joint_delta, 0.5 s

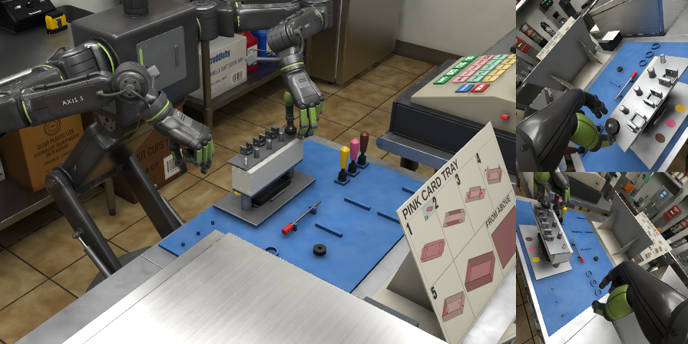R joints 112 74 -94 120 95 -65 14, 427 -250 221, 0 0 -100, 82 57 0, 15, tips 15 26 124, 15 68 125, 6 44 74, -10 40 66, -22 39 60. L joints 93 46 -84 122 66 -75 58, 450 98 166, -1 0 -100, -93 38 0, 38, tips 16 -16 125, 24 -69 125, 6 -69 125, -10 -40 66, -21 -39 60. Torso joints 378. Base. Camera 1179 -1021 908, -51 67 -55, 79 61 0

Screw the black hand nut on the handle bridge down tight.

R498504498504497503500499t500500500i500500500m500500500r500501499l501500499 L506524498574492481549492t498491499i500500500m500500500r500500500l500500500 T503 B500500500
